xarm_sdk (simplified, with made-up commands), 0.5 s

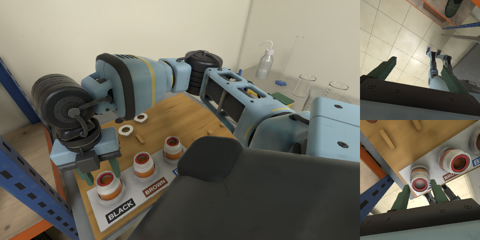R 413 -152 102, -1 0 -100, -60 -80 1, 50. L 261 344 294, 0 0 -100, 0 -100 0, 110. Base. Head -56 40. Camera 142 -71 453, 43 -64 -64, -83 -55 0
right.set_servo_cartesian([412.7, -152.2, 102.2, 179.7, 0.6, -36.5])
right.set_gripper_position(386)
left.set_servo_cartesian([261.0, 344.5, 294.1, -180.0, 0.0, 0.0])
left.set_gripper_position(850)
base.move(0.0, 0.0, 0.0)
head.move(-56.3, 39.7)

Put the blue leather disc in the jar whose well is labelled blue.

right.set_servo_cartesian([484.9, -183.3, 118.7, 179.7, 0.5, -36.5])
base.move(-0.1, 0.0, 0.0)
